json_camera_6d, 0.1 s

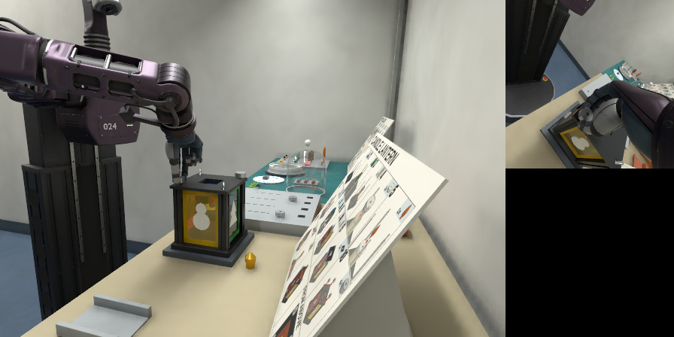R -152 19 656, -3 98 22, 0 -22 98, 20, tips 12 23 104, 20 55 105, 6 55 105, -8 34 56, -18 33 50. Base. Camera 287, 2 -98 -20
{"arm": {"position": [-0.152, 0.019, 0.656], "rotation": [-1.000, -0.029, -0.008, -0.001, -0.218, 0.976], "gripper": 0.020, "thumb": [0.012, 0.023, 0.104], "index": [0.020, 0.055, 0.105], "middle": [0.006, 0.055, 0.105], "ring": [-0.008, 0.034, 0.056], "little": [-0.018, 0.033, 0.050]}, "base": [0.000, 0.000, 0.000]}

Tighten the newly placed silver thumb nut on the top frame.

{"arm": {"position": [-0.153, 0.018, 0.654], "rotation": [-0.891, -0.121, 0.437, 0.453, -0.182, 0.873], "gripper": 0.003, "thumb": [0.014, 0.036, 0.100], "index": [0.019, 0.050, 0.103], "middle": [0.005, 0.049, 0.103], "ring": [-0.008, 0.034, 0.053], "little": [-0.017, 0.033, 0.048]}, "base": [0.000, 0.000, 0.000]}
